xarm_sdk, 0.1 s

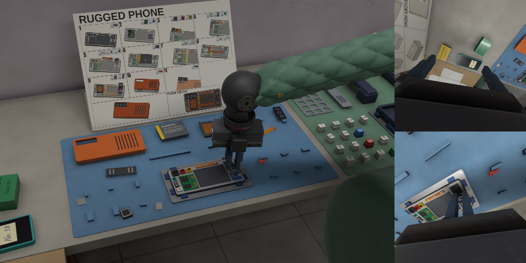R 645 -187 789, 1 0 -100, -42 -91 0, 10. L 783 424 997, 0 0 -100, 0 -100 0, 110. Camera 34 266 1506, 67 -38 -64, -47 -88 4
right.set_servo_cartesian([645.3, -186.9, 789.1, 180.0, -0.6, -24.7])
right.set_gripper_position(78)
left.set_servo_cartesian([783.5, 423.7, 997.2, -180.0, 0.1, 0.0])
left.set_gripper_position(850)

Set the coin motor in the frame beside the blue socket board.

right.set_servo_cartesian([645.3, -186.5, 786.9, 180.0, -0.6, -24.7])
right.set_gripper_position(65)
left.set_servo_cartesian([783.5, 423.8, 997.2, -180.0, 0.1, 0.0])
